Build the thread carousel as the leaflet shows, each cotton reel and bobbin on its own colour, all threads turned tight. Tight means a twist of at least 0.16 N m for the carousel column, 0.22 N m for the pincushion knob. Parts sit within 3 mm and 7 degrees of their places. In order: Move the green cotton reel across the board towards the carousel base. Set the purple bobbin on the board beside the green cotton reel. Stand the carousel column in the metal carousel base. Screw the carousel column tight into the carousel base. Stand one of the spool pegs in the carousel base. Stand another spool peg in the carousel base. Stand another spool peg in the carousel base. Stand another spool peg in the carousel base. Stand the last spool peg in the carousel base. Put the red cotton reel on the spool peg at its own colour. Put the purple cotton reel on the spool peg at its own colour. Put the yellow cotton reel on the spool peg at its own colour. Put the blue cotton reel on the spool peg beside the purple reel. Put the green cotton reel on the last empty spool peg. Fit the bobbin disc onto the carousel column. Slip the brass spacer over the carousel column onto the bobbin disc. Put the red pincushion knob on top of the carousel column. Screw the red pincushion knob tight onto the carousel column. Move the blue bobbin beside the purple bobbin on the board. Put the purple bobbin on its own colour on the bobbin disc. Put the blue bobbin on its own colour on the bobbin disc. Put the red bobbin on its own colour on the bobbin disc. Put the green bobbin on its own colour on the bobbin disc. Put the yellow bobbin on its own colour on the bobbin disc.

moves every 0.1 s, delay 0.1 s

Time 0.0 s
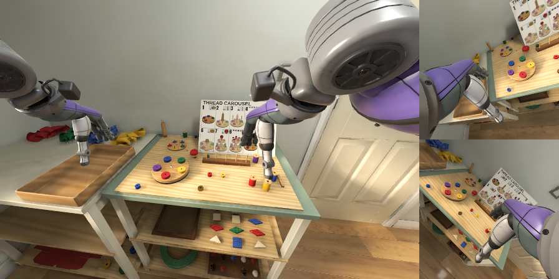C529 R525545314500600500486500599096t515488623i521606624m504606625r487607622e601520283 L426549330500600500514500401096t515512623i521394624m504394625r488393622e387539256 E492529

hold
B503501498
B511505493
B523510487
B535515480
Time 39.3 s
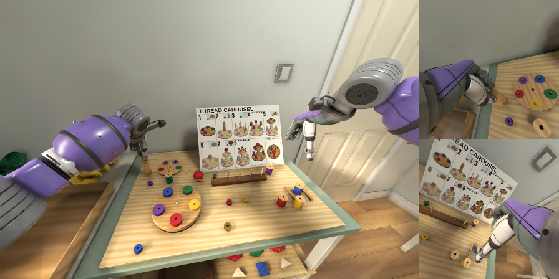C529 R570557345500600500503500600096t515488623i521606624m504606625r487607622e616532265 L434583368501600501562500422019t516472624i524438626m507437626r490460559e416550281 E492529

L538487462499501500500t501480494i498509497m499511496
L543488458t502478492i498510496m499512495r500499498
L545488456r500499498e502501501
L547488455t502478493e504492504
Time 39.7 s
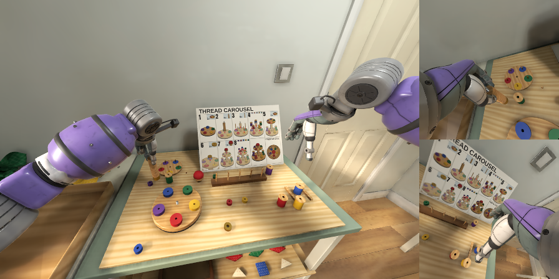C529 R570557345500600500503500600096t515488623i521606624m504606625r487607622e616532266 L451578351501600501562500421019t516471624i524438625m506437626r490458557e415552280 E492529

L544489457r500499499e505480507
L543490458e506473508
L537496464e509475508
L527504474e509485506
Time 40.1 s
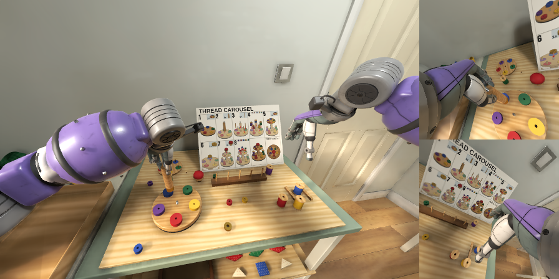C529 R570557345500600500503500600096t515488623i521606624m504606625r487607622e616532266 L468574334500600501562501421019t516471624i524438625m506437626r490457556e417543283 E492529

L516510484498500500500e507492504
L507511493e501494501
L502508498e500497500
L500503500e500499500
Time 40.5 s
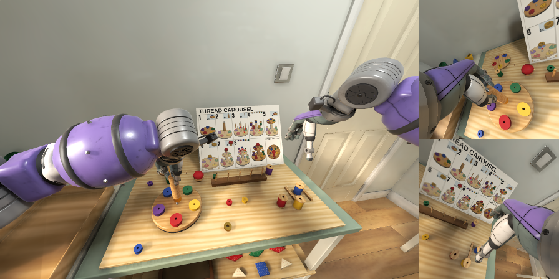C529 R570558345500600500503500600096t515488623i521606624m504606625r487607622e616532266 L472578330500600500562500421019t516471624i524438625m506437626r490457556e418541283 E492529

Le500499500
hold
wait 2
L500500500500500501500
L500501501499500503500e503493502
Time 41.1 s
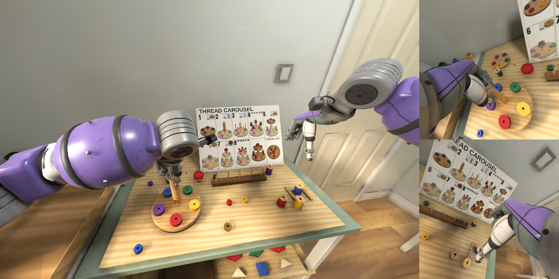C529 R570558345500600500503500600096t515488623i521606624m504606625r487607622e616532266 L472578330500600499562499421019t516471624i524438625m506437626r490457556e418541283 E492529

L500502501e503490502
L500503500e499492500
hold
hold
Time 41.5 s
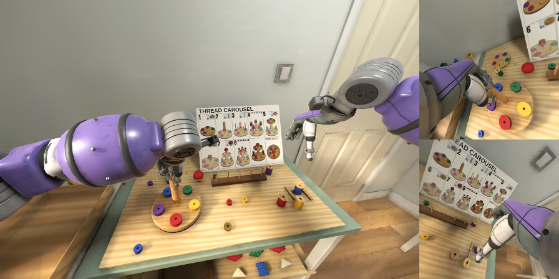C529 R570557345500600500503500600096t515488623i521606624m504606625r487607622e616532266 L472579330497600498562500421019t516471624i524438625m506437626r490457556e418537284 E492529

Lt500478493
hold
hold
L500501500
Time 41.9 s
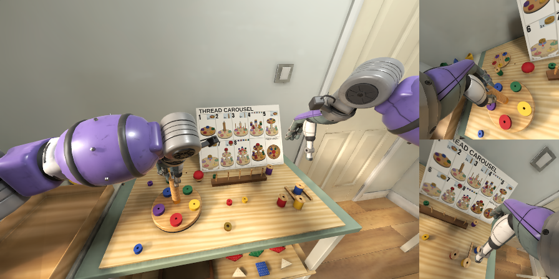C529 R570557345500600500503500600096t515488623i521606624m504606625r487607622e616532266 L472579330498600499562500421019t515471624i524438625m506437626r490457556e418537284 E492529

L500502500e500494500
L500503500e500492500
L500503500e501492500
L500504500e501493500
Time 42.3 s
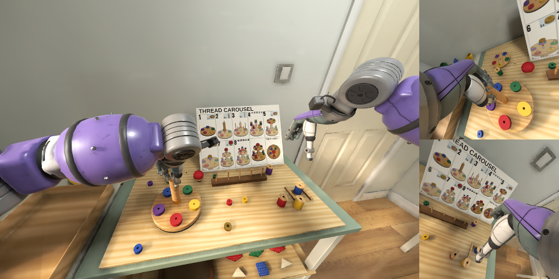C529 R570557345500600500503500600096t515488623i521606624m504606625r487607622e616532266 L472580330497600498562500421019t515471624i524438625m506437626r490457556e418535284 E492529

L500503500e500495500
L500503500e500494500
Le501492500
L500501500
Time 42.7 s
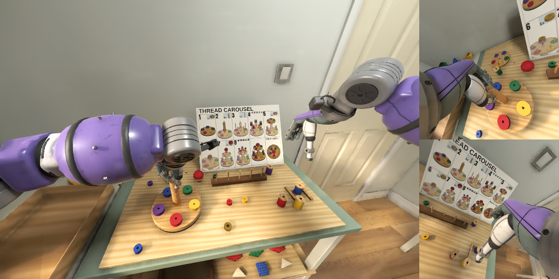C529 R570557345500600500503500600096t515488623i521606624m504606625r487607622e616532265 L472581330498600498562500421019t515471624i524438625m506437626r490457556e418532284 E492529

hold
hold
hold
L500501500500516500500
L500501500500534500500
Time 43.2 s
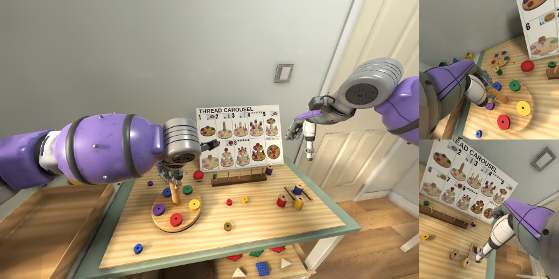C529 R570557345500600500503500600096t515488623i521606624m504606625r487607622e616532266 L472582330498600499560500420019t515471624i524438625m506437626r490457556e416532283 E492529

L500501499500547499500e461501476
L500501499500555499500
L500501499500558500500e462503470
L499501499500557500500
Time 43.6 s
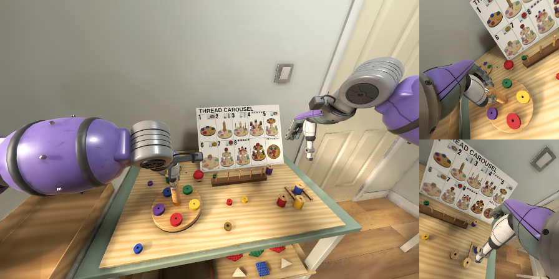C529 R570557345500600500503500600096t515488623i521606624m504606625r487607622e616532266 L472581330497600500506500400019t515471624i524438625m506437625r490457556e405532275 E492529

L499501499500552499500e479499480
L499501499500548499500
L499501500500546499500
L499501500500544499500
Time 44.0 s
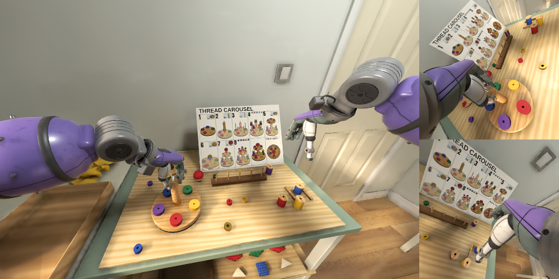C529 R570557345500600500503500600096t515488623i521606624m504606625r487607622e616532266 L472581330498600502429500430019t515471624i524438625m506437626r490457556e396533267 E492529

L499501500500545499500e510509510
L499501500500550499500
L499501500500555500500
L499501500499557500500e539507530
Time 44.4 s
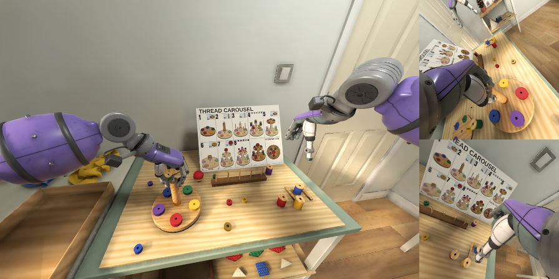C529 R570558345500600500503500600096t515488623i521606624m504606625r487607622e616532266 L472582330500600503400501491018t516471624i524438625m506437626r490457556e403539274 E492529

L499501501499559500500
L499501501500559500500
L500501500500560500500e559494528
L500501500500553501500e554488521
